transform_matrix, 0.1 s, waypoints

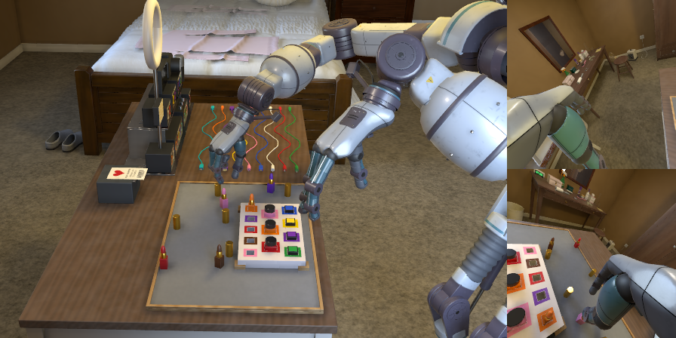R 714 -405 131, 0 0 -100, 97 25 0, 16, tips 22 32 153, 23 83 155, 8 54 93. L 749 258 432, 0 0 -100, -94 -34 0, 119, tips 22 14 152, 30 -130 154, 6 -130 154. Camera 1245 1067 962, -34 -82 -46, -93 38 2
right matrix: -0.254 0.967 -0.001 0.714 0.967 0.254 0.003 -0.405 0.003 0.000 -1.000 0.131; gripper: 0.016; thumb: 0.022 0.032 0.153; index: 0.023 0.083 0.155; middle: 0.008 0.054 0.093
left matrix: 0.341 -0.940 -0.001 0.749 -0.940 -0.341 0.001 0.258 -0.001 0.001 -1.000 0.432; gripper: 0.119; thumb: 0.022 0.014 0.152; index: 0.030 -0.130 0.154; middle: 0.006 -0.130 0.154

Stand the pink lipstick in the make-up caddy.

right matrix: -0.222 0.975 -0.001 0.717 0.975 0.222 0.004 -0.425 0.004 0.000 -1.000 0.130; thumb: 0.021 0.031 0.153; middle: 0.008 0.054 0.092
left matrix: 0.333 -0.943 0.004 0.749 -0.943 -0.333 -0.003 0.258 0.004 -0.002 -1.000 0.432
